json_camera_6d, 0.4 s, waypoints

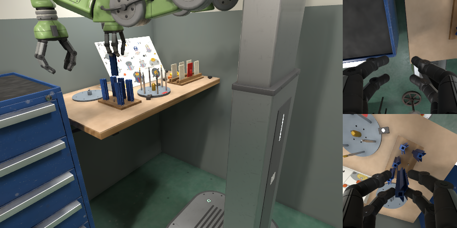R -251 -280 1024, 3 92 40, -26 39 -88, 26, tips 18 -21 146, 18 21 147, -18 14 148, -18 -15 148. L -382 -158 761, 4 92 40, 75 -29 60, 37, tips 18 27 147, 18 -26 146, -18 -26 146, -18 26 146. Base. Camera 1179, -4 -92 -40
{"right": {"position": [-0.251, -0.280, 1.024], "rotation": [0.964, 0.075, -0.255, -0.264, 0.391, -0.882], "gripper": 0.026, "thumb": [0.018, -0.021, 0.146], "index": [0.018, 0.021, 0.147], "middle": [-0.018, 0.014, 0.148], "ring": [-0.018, -0.015, 0.148]}, "left": {"position": [-0.382, -0.158, 0.761], "rotation": [-0.664, -0.275, 0.695, 0.747, -0.290, 0.599], "gripper": 0.037, "thumb": [0.018, 0.027, 0.147], "index": [0.018, -0.026, 0.146], "middle": [-0.018, -0.026, 0.146], "ring": [-0.018, 0.026, 0.146]}, "base": [0.000, 0.000, 0.000]}

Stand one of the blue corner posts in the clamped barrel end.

{"right": {"position": [-0.213, -0.330, 1.089], "rotation": [0.847, -0.242, 0.473, 0.530, 0.323, -0.784], "gripper": 0.026, "thumb": [0.018, -0.021, 0.146], "index": [0.018, 0.021, 0.147], "middle": [-0.018, 0.005, 0.145], "ring": [-0.018, -0.006, 0.146]}, "left": {"position": [-0.382, -0.158, 0.761], "rotation": [-0.664, -0.274, 0.695, 0.747, -0.289, 0.599], "gripper": 0.037, "thumb": [0.018, 0.027, 0.147], "index": [0.018, -0.027, 0.146], "middle": [-0.018, -0.027, 0.146], "ring": [-0.018, 0.027, 0.146]}, "base": [0.000, 0.000, 0.000]}
